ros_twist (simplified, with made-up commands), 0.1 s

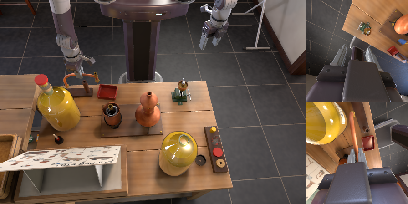R 367 -332 965, -1 -1 -100, -98 22 1, 11. L 336 276 1114, -1 0 -100, 31 -95 0, 60. Base. Camera 1039 -84 1813, -50 9 -86, 9 99 6

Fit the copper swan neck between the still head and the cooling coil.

right_twist: {linear: {x: 0.115, y: 0.171, z: 0.104}, angular: {x: -0.01, y: -0.01, z: -0.31}}
right_gripper: {position: 0.007}
left_twist: {linear: {x: 0.000, y: 0.000, z: 0.000}, angular: {x: 0.00, y: 0.00, z: 0.00}}
left_gripper: {position: 0.060}
cmd_vel: {linear: {x: 0.000, y: 0.000}, angular: {z: 0.00}}
